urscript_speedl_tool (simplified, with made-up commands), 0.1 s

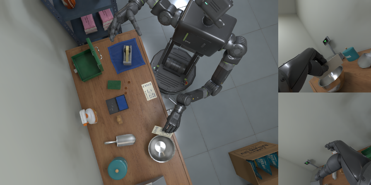R -53 691 331, 14 8 -99, -99 6 -13, 96, tips 15 -12 123, 21 106 124, 4 106 125, -13 107 122, -28 104 102. L 164 1132 -80, -39 62 -68, 26 79 56, 0, tips 16 -41 124, 21 -52 126, 4 -50 125, -12 -48 121, -28 -49 109. Camera 2155, 0 99 13, 100 0 0

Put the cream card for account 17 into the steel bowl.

right: speedl(in_tool([0.000, 0.000, 0.000, 0.00, 0.00, 0.00]), a=5)
right: rq_move(0)
right: set_thumb([0.000, 0.000, 0.000])
right: set_index([0.000, 0.000, 0.000])
right: set_middle([0.000, 0.000, 0.000])
right: set_ring([0.000, 0.000, 0.000])
right: set_little([0.000, 0.000, 0.000])
left: speedl(in_tool([-0.107, -0.118, 0.167, -0.10, -0.18, -0.12]), a=5)
left: rq_move(255)
left: set_thumb([0.000, 0.000, 0.000])
left: set_index([0.000, 0.000, 0.000])
left: set_middle([0.000, 0.000, 0.000])
left: set_ring([0.000, 0.000, 0.000])
left: set_little([0.000, 0.000, 0.000])
